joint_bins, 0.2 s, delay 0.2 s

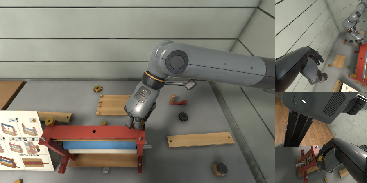R joints 66 59 -55 134 119 -74 -52, 324 -14 286, 0 0 -100, -72 69 0, 15, tips 16 32 123, 25 62 125, 6 65 124, -14 43 56. L joints 90 130 -47 119 140 -83 -8, 371 351 586, 1 -1 -100, -82 57 -2, 37, tips 16 -20 123, 26 -73 125, 6 -74 124, -13 -40 67. Torso joints 691. Base. Head 0 50. Camera 126 0 681, 64 0 -77, 0 -100 0

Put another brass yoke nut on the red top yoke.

128 131 128 131 124 132 137 3 126 111 135 128 134 130 128 140 133 128 128 128 128 128 128 128 128 128 128 98 128 128 128 128 128 128 128 128 128 128 128 128 128 128 128 128 128 128
